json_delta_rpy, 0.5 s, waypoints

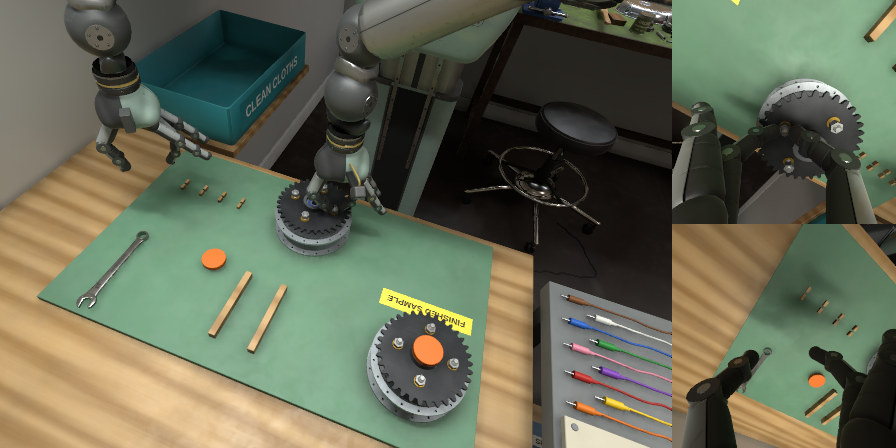R 466 -391 145, -1 0 -100, -64 77 0, 58, tips 0 -39 145, 23 103 129, 0 37 146, -23 101 131. L 387 -52 102, 0 1 -100, 52 -85 -1, 9, tips 0 15 144, 23 -86 142, 0 -12 145, -23 -88 141. Base. Camera 869 66 626, -64 -15 -76, -34 94 10

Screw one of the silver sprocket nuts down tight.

{"right": {"position": {"x": 0.1, "y": 0.5, "z": 0.1}, "thumb": {"thumb_x": 0.0, "thumb_y": 0.4, "thumb_z": 0.0}, "index": {"index_x": 0.0, "index_y": 0.1, "index_z": -0.3}, "middle": {"middle_x": 0.0, "middle_y": 0.4, "middle_z": 0.0}, "ring": {"ring_x": 0.0, "ring_y": 1.7, "ring_z": -1.6}}, "left": {"position": {"x": 0.0, "y": -0.5, "z": 0.7}, "rotation": {"roll": -0.2, "pitch": -0.3, "yaw": 42.0}, "grip": 0.14, "thumb": {"thumb_x": 0.0, "thumb_y": 3.4, "thumb_z": 1.1}, "index": {"index_x": 0.0, "index_y": -15.6, "index_z": -11.5}, "middle": {"middle_x": 0.0, "middle_y": -4.3, "middle_z": 1.0}, "ring": {"ring_x": 0.0, "ring_y": -11.0, "ring_z": -8.2}}}
